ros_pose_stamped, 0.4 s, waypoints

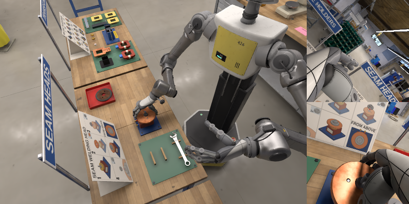R 573 -209 86, 12 18 -98, 83 -56 0, 104, tips 9 -13 130, 25 125 127, 7 127 127, -11 122 127. L 648 224 534, 16 -99 -4, -98 -17 6, 104, tips 9 10 133, 25 -112 135, 7 -113 135, -11 -113 131. Base. Camera 927 370 1121, -35 -49 -80, -75 65 -7
right_pose: {position: {x: 0.5727, y: -0.2093, z: 0.0861}, orientation: {x: -0.878, y: -0.465, z: -0.098, w: 0.053}}
right_gripper: {position: 0.1037}
right_thumb: {thumb_x: 0.0086, thumb_y: -0.0127, thumb_z: 0.1305}
right_index: {index_x: 0.0255, index_y: 0.1248, index_z: 0.1270}
right_middle: {middle_x: 0.0068, middle_y: 0.1265, middle_z: 0.1269}
right_ring: {ring_x: -0.0112, ring_y: 0.1224, ring_z: 0.1266}
left_pose: {position: {x: 0.6477, y: 0.2245, z: 0.5341}, orientation: {x: 0.563, y: -0.449, z: 0.516, w: 0.464}}
left_gripper: {position: 0.1037}
left_thumb: {thumb_x: 0.0088, thumb_y: 0.0099, thumb_z: 0.1331}
left_index: {index_x: 0.0249, index_y: -0.1125, index_z: 0.1348}
left_middle: {middle_x: 0.0065, middle_y: -0.1125, middle_z: 0.1353}
left_ring: {ring_x: -0.0114, ring_y: -0.1131, ring_z: 0.1313}
base: {forward: 0.0000, left: 0.0000, turn_left: 0.000}

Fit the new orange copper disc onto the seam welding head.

right_pose: {position: {x: 0.5720, y: -0.2094, z: 0.0833}, orientation: {x: -0.878, y: -0.465, z: -0.097, w: 0.052}}
right_thumb: {thumb_x: 0.0045, thumb_y: 0.0167, thumb_z: 0.1330}
right_index: {index_x: 0.0244, index_y: 0.1050, index_z: 0.1330}
right_middle: {middle_x: 0.0064, middle_y: 0.1159, middle_z: 0.1293}
right_ring: {ring_x: -0.0095, ring_y: 0.1133, ring_z: 0.1291}
left_pose: {position: {x: 0.6474, y: 0.2245, z: 0.5344}, orientation: {x: 0.563, y: -0.449, z: 0.516, w: 0.464}}
base: {forward: 0.0000, left: 0.0001, turn_left: 0.000}
